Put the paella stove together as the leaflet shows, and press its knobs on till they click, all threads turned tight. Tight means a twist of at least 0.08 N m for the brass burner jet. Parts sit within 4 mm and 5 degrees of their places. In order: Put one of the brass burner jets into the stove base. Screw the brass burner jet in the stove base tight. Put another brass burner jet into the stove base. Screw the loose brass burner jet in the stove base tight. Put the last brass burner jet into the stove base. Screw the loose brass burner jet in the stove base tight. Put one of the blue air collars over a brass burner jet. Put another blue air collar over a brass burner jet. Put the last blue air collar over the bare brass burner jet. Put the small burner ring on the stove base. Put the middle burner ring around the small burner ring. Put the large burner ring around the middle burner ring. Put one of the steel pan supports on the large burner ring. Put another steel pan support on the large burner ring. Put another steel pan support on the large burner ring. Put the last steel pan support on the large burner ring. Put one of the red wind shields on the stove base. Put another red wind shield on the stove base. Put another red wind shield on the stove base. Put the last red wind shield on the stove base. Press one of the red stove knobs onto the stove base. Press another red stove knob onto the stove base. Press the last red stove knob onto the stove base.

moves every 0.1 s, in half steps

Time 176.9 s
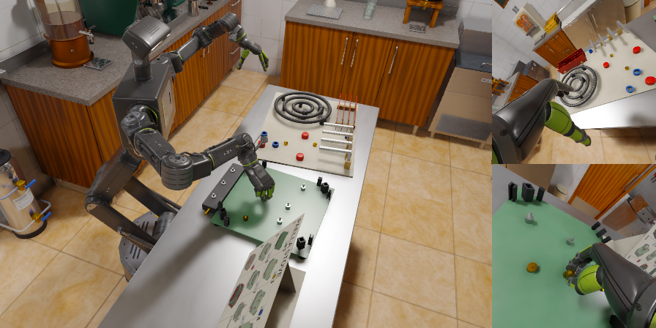C541 R525749494502600501564499423006t515534624i526557626m506552624r490543556l478542551e457685458 L514695643501600500400501502096t515512623i521394624m504394625r487393622l472396602e453685699

R499496510499606501500m500495497
R500498508499606501500e569504566
R500498508497606503500e562478574
R499498507499606504500e552468572
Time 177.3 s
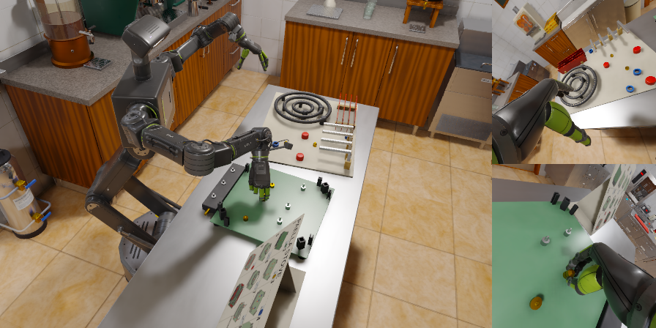C541 R525749495502600500490500400006t515534624i526557626m506552624r490543556l478542551e471684471 L513695643501600500400501502096t515512623i521394624m504394625r487393622l472396602e453685700

R500498506499600501500i494482492m500496498e541474564
R500498506500584500500e529488547
R499498504500560500500e519490535
R500498503501530501500i497482493m499497499
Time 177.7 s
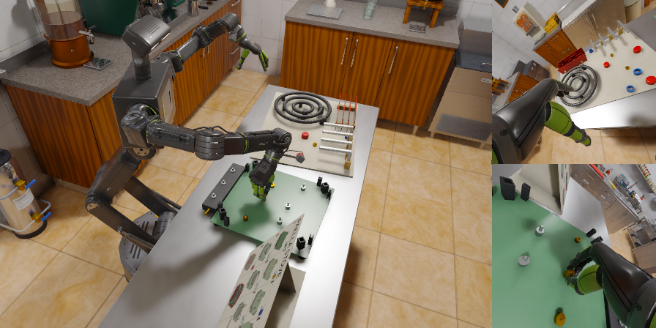C541 R525749495502600499434500425006t517533624i523558626m506551623r490543556l478542551e478680481 L514696643501600500400501502096t515512623i521394624m504394625r487393622l472396602e453685699

Rt504516494m500499500
R499498501500500500500
Rt503515495i496480492m500499500
hold
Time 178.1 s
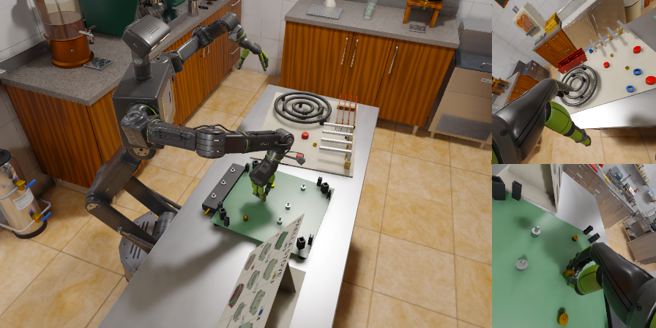C541 R525749495501600499431500428006t517533624i526558627m506551624r490543556l478542551e478680482 L514695643501600500400501502096t515512623i521394624m504394625r487393622l472396602e453685699

Rt502509498i496489496m500499500
R499496499t502501500i498499500m500500499
R497496500500486500500t502498500i498503500m500502499
R497498500500460500500t502496500i500505500m500504500
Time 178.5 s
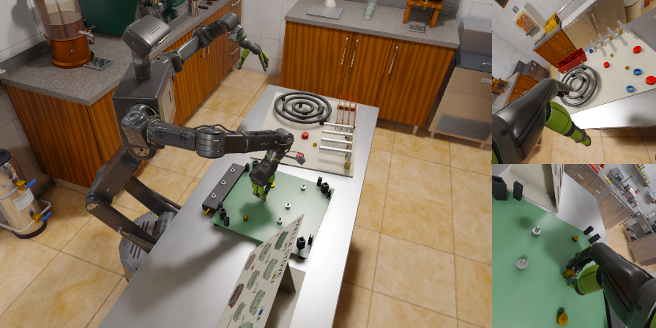C541 R525749496501600499433500425008t516532624i527559627m506552624r490543556l478542551e478679482 L514696643501600500400501502096t515512623i521394624m504394625r487393622l472396602e453685699

R499498499500432500500t501491500i498510499m500514501r500499502l500499501
R500498500501410499500t499492500i498510498m500516501r500500504l500499503e474472472
R499498499501398499500t498498500i498506499m500516501r500499503l501498506
R497496500500394500500i499500500m500505501r500498506
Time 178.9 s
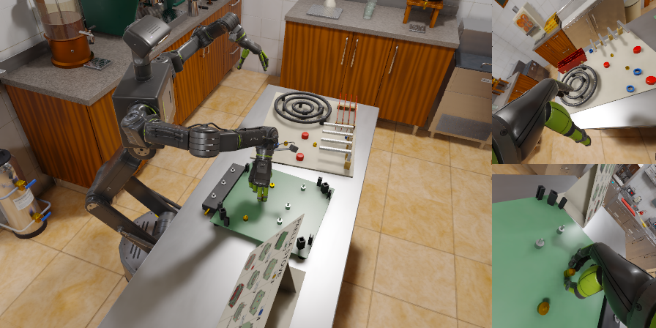C541 R525749496502600499489500401029t516525624i524569625m506568625r490542559l478540554e472674475 L514695643501600500400501502096t515512623i521394624m504394625r487393622l472396602e453685699

R497498500500392500500m500499500r500498505l500500502
R500498500501392499500m500497500r500499505l500500502e436516428
R499496499501392499500i500499500m500498500r500500502e425538420
R499496499499394499500r500500502l501499503
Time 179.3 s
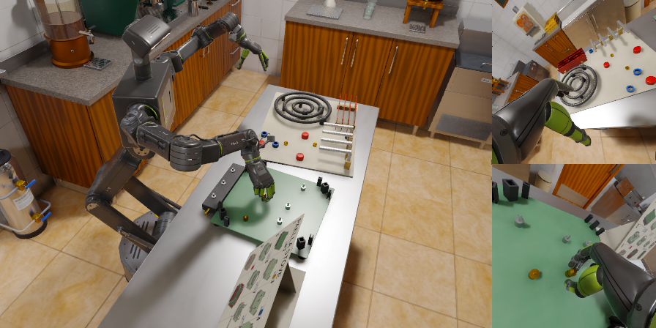C541 R525748496501600500564499423026t515527624i524567626m506567625r490540565l478539557e459677461 L514695643501600500400501502096t515512623i521394624m504394625r487393622l472396602e453685700

R497498497499394499500l500500502
R499498499501398499500l500500501
R499498499501402499500e431518462
R499498499501416499500
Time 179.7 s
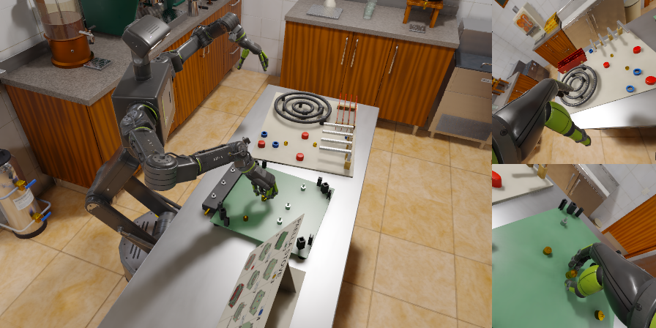C541 R525749496501600499599499489026t515526624i524567626m506567625r490540566l478539559e443682450 L514695643501600500400501502096t515512623i521394624m504394625r487393622l472396602e453685700

R499498499501426501500
R500498497501430501500
R500498497501432499500
R499498499501434499500
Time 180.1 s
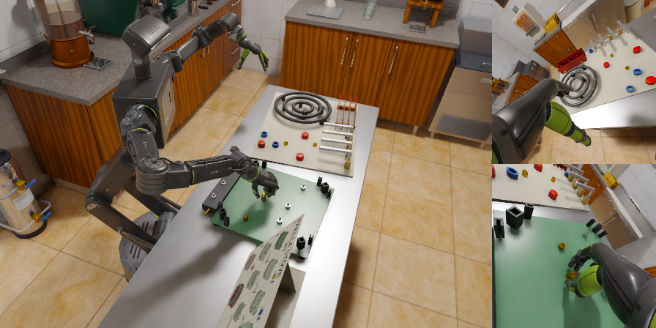C541 R525749496501600499591500542026t515526624i524567626m506567625r490540566l478539559e439685448 L514695643501600500400501502096t515512623i521394624m504394625r487393622l472396602e453685699

R497498497500432500500
R499498499500428500500
R499498501501424499500
R499498501501418499500
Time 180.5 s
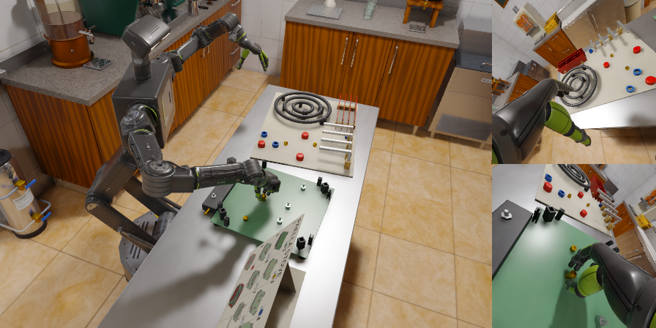C541 R525749495501600499558500582026t515526624i524567626m506567625r490540566l478539559e443688449 L514695643501600500400501502096t515512623i521394624m504394625r487393622l472396602e453685699

R497498500500406500500
R497498500500398500500e580508546
R499498501500392500500
R499498501500392500500e591506570
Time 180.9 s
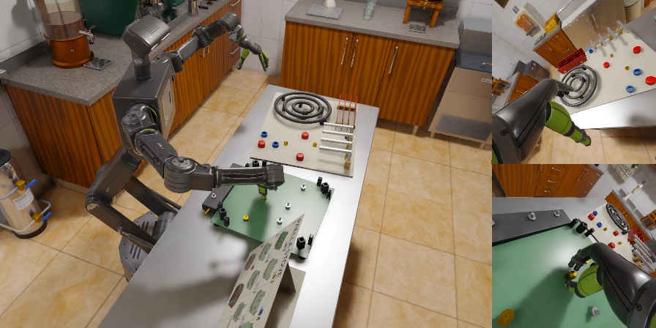C541 R525749495501600499488501599026t515526624i524567626m506567625r490540566l478539559e459690458 L514695643501600500400501502096t515512623i521394624m504394625r487393622l472396602e453685699

R497500503500392500500
R497498500499392499500e577498579
R497498500497392500500
R499498499497398500500
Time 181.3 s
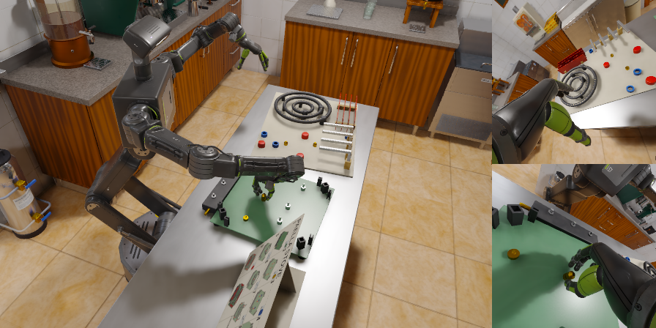C541 R525749496501600500420501561026t515526624i524567626m506567625r490540566l478539559e474691474 L514695643501600500400501502096t515512623i521394624m504394625r487393622l472396602e453685699

R499500499497414500500
R497498497497436500500e522488535
R497498497497466500500
hold
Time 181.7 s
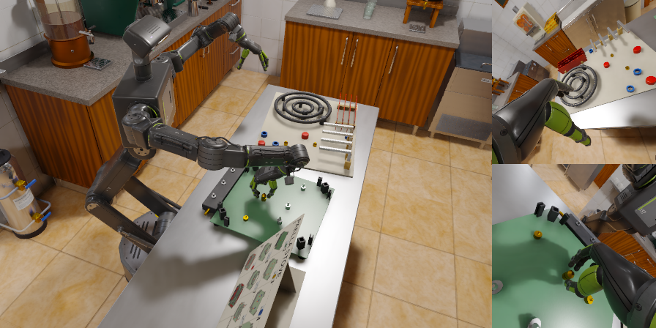C541 R525749496501600500402501518026t515526624i524567626m506567625r490540566l478539559e479689481 L514695643501600500400501502096t515512623i521394624m504394625r487393622l472396602e453685699

hold
hold
hold
Rt500504500i500494500m500495500
hold
